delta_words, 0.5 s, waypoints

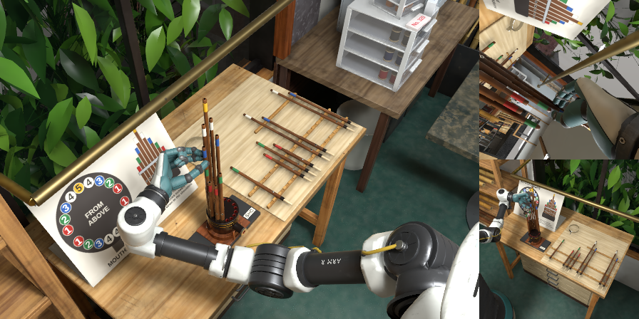R -92 816 691, 88 -2 47, -47 2 88, 13, tips 14 33 125, 23 61 125, 6 61 125, -10 41 64, -21 39 58. Base. Camera 1136, 0 76 65, 100 0 0

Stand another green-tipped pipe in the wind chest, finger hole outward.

R left 9 near 5 open 1t500500500i500499500m500500500r500500501l500500501 B500500500
